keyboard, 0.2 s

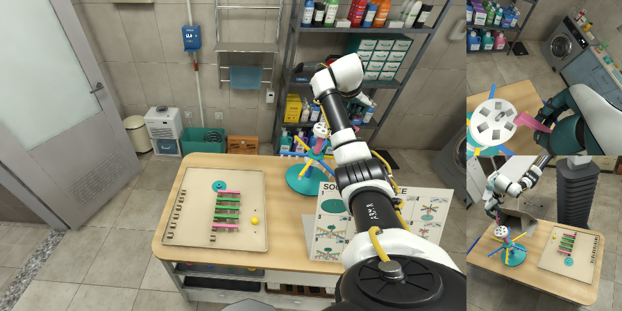R 394 401 630, 0 100 0, 89 0 46, 6, tips 15 36 124, 23 57 126, 6 58 125, -10 42 56, -22 42 51. Base. Head -30 42. Camera 790, 0 67 74, 100 0 0

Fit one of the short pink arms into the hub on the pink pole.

> d1 f21 s2 x6
